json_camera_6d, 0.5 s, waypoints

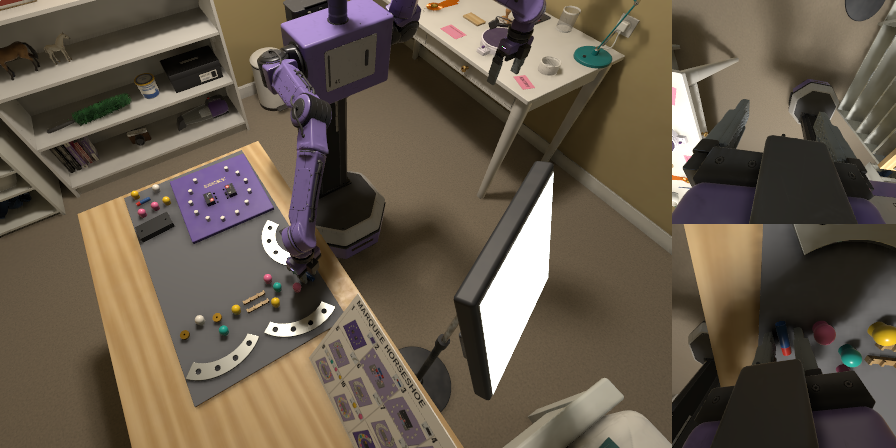R -88 154 1153, 4 56 83, -64 65 -41, 28. L 545 -486 1223, 3 56 83, -86 44 -27, 94. Base. Camera 1060, -3 -56 -83
{"right": {"position": [-0.088, 0.154, 1.153], "rotation": [0.764, 0.518, -0.385, -0.645, 0.645, -0.410], "gripper": 0.028}, "left": {"position": [0.545, -0.486, 1.223], "rotation": [0.516, 0.700, -0.494, -0.856, 0.441, -0.270], "gripper": 0.094}, "base": [0.000, 0.000, 0.000]}

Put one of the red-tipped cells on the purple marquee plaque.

{"right": {"position": [-0.088, 0.154, 1.154], "rotation": [0.769, 0.512, -0.382, -0.638, 0.650, -0.414], "gripper": 0.000}, "left": {"position": [0.545, -0.486, 1.223], "rotation": [0.516, 0.700, -0.494, -0.856, 0.441, -0.270], "gripper": 0.094}, "base": [0.000, 0.000, 0.000]}
